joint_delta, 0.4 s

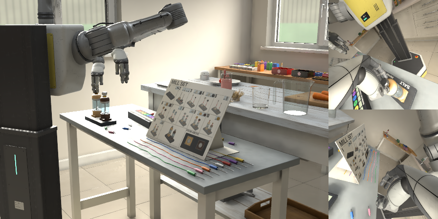R joints 97 55 -95 119 -59 98 40, 366 -181 262, 0 0 -100, -79 -62 0, 38, tips 14 23 134, 25 78 135, 7 78 135, -11 43 71. L joints 84 47 -81 100 129 -77 -88, 529 85 169, 0 0 -100, 87 50 0, 19, tips 16 -33 134, 25 -67 135, 6 -68 134, -11 -47 60. Torso joints 724. Base. Camera -1281 -1116 529, 89 39 -22, 40 -92 0

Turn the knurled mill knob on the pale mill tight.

R500500500500500500500501t500499500i500500500r500501500 L498498499499499499497502t500501500i500499500m500499500r500500500 B500500500
